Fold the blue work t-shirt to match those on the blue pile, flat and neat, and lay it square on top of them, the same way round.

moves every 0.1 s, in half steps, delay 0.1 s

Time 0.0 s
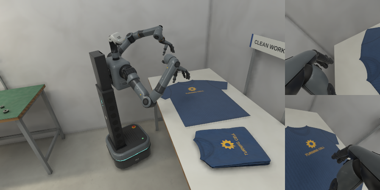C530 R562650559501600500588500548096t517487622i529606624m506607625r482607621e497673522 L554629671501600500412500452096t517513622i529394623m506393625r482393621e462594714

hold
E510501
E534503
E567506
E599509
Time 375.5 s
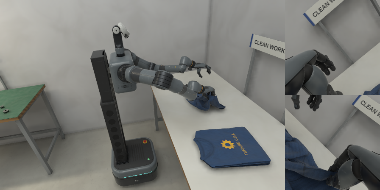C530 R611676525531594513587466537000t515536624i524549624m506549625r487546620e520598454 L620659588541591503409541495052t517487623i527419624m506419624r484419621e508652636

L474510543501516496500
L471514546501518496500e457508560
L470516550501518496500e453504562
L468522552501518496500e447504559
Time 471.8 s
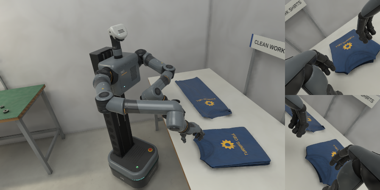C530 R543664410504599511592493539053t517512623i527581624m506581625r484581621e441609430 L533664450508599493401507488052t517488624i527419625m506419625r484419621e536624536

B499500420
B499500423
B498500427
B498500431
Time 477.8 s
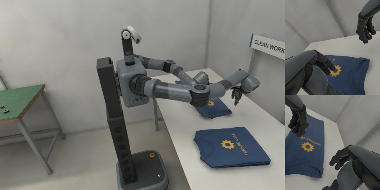C530 R642664496494599510528493596053t517512623i527581624m506581625r484581621e562609429 L604664513510599502447507416052t517488624i527419625m506419625r484419621e540624569

B503500568
B503500564
B503500560
B503500556
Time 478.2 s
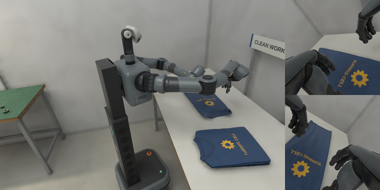C530 R642664534492599508507493599053t517512623i527581624m506581625r484581621e577609452 L601664543510599504465507406052t517488624i527419625m506419625r484419621e527624585

B502500551
L501500498 B502500546
R499498497 B502500542
L500498497 B502500537
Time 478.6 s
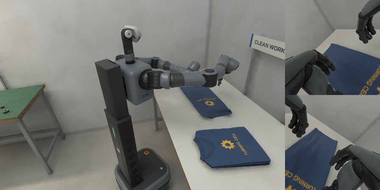C530 R636664563491599507491493599053t517512623i527581624m506581625r484581621e585609472 L595664565509599505481507402052t517488624i527419625m506419625r484419621e515624594

R501500498 B501500531
B501500526
R500500497 B501500521
B501500515
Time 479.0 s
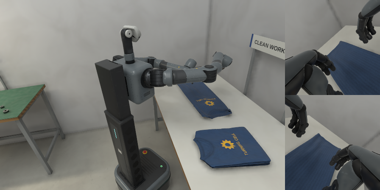C530 R631664580490599506481493598053t517512623i527581624m506581625r484581621e589609485 L589664578508599506491507401052t517488624i527419625m506419625r484419621e506624599

R501500496 L501500499 B500500509
B500500504
hold
hold
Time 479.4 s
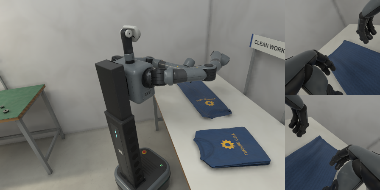C530 R629664585490599505478493597053t517512623i527581624m506581625r484581621e590609489 L587664583508599506494507400052t517488624i527419625m506419625r484419621e503624601

L500500500
hold
hold
R499502501 L501502501
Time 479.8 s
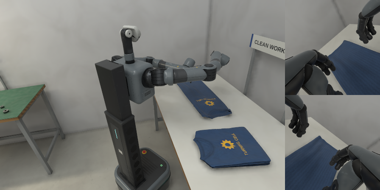C530 R629664585490599506478492597053t517512623i527581624m506581625r484581621e590609489 L587664582508599506494507400052t517488624i527419625m506419625r484419621e504624601

R500506503 L504506501e501490501
R500512503499498499500 L506512503e506484500
R500516506 L506516505499498499500e504486501
R499520507 L507520507497498500500e501496499
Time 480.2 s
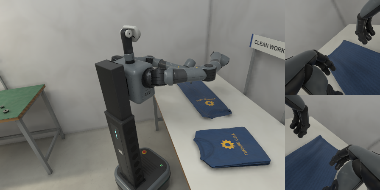C530 R629666585491599505477493597053t517512623i527581624m506581625r484581621e590610489 L588666583508599506494507400052t517488624i527419625m506419625r484419621e504623601

R499524507499498501500 L509524505e504496496
R500530506497498500500 L507530504499498501500e505490494
R500534506499498499500 L509534505e505486494
R500536506499498499500 L510536507499498499500e505490494
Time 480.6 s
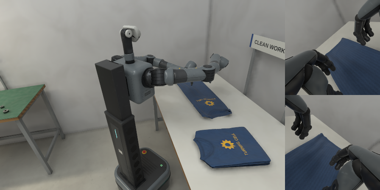C530 R629672587490599503476494597053t517512623i527581624m506581625r484581621e590612493 L590672584507600505496506400052t517488624i527419625m506419625r484419621e505621600

R499540507 L510538507499498499500e505500491
R499542507499498499500 L509542505
R499544507 L509544505499498499500
R500546506499498499500 L510546507
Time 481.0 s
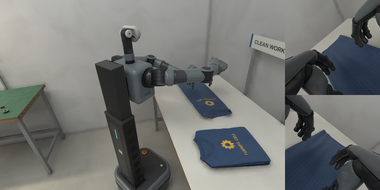C530 R629681588491600502475495597053t517512623i527581624m506581625r484581621e589617496 L592681585508600505497505400052t517488624i527419625m506419625r484419621e506621598

R499546507497498500500 L511546505497498500500
R499544507 L509546505
R500544506499498499500 L507544504500498500500
R499542504 L507542504e506506479
